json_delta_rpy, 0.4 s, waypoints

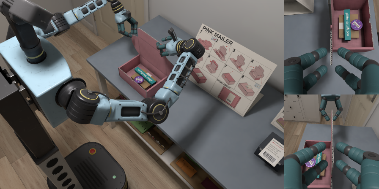R 585 -86 1085, 4 86 -51, 100 0 9, 16, tips 19 -17 129, 19 15 129, -19 15 129, -19 -15 129. L 590 159 1002, 7 -54 -84, -100 -1 -8, 16, tips 19 17 130, 19 -15 129, -19 -15 130, -19 14 130. Base. Camera -100 -770 1981, 37 47 -80, 75 -66 -4

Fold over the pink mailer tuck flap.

{"right": {"position": {"x": 1.2, "y": 33.1, "z": -20.0}, "rotation": {"roll": -0.1, "pitch": 0.1, "yaw": 0.1}, "grip": 0.23, "thumb": {"thumb_x": 0.0, "thumb_y": -4.0, "thumb_z": 2.0}, "index": {"index_x": 0.0, "index_y": 6.0, "index_z": 2.0}, "middle": {"middle_x": 0.0, "middle_y": 6.0, "middle_z": 2.0}, "ring": {"ring_x": 0.0, "ring_y": -6.0, "ring_z": 2.0}}, "left": {"position": {"x": 2.5, "y": -21.3, "z": -33.3}, "rotation": {"roll": 0.0, "pitch": -0.1, "yaw": 0.0}, "grip": 0.22, "thumb": {"thumb_x": 0.0, "thumb_y": 3.2, "thumb_z": 1.6}, "index": {"index_x": 0.0, "index_y": -5.2, "index_z": 1.8}, "middle": {"middle_x": 0.0, "middle_y": -4.2, "middle_z": 1.8}, "ring": {"ring_x": 0.0, "ring_y": 5.7, "ring_z": 1.8}}, "base": {"forward": 0.0, "left": -0.1, "turn_left": 0.0}}
